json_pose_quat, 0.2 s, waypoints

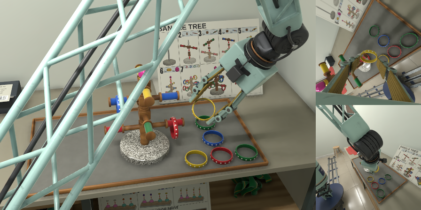R 666 -517 985, 34 41 -85, -71 -48 -51, 71. Camera -222 -197 1642, 80 -16 -57, -19 -98 1
{"arm": {"position": [0.666, -0.517, 0.985], "rotation": [0.269, -0.858, 0.434, -0.061], "gripper": 0.071}}

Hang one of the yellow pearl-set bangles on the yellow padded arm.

{"arm": {"position": [0.634, -0.498, 1.005], "rotation": [0.277, -0.871, 0.387, -0.120], "gripper": 0.061}}
